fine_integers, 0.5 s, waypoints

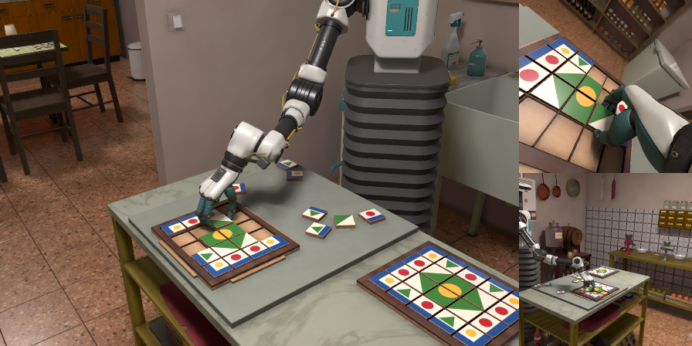R 584 -440 44, 0 0 -100, 74 -67 0, 46, tips 16 16 125, 23 77 125, 6 77 125, -10 43 56, -22 42 51. Base. Camera 1690 -73 751, -87 -20 -45, -21 98 -3
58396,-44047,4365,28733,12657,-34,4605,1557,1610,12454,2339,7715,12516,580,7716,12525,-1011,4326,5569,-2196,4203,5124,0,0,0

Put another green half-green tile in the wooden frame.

58380,-44059,4371,28740,12656,-32,5726,1541,931,12450,2347,8322,12532,584,8358,12527,-1017,4291,5657,-2132,4117,5203,1,-6,-1
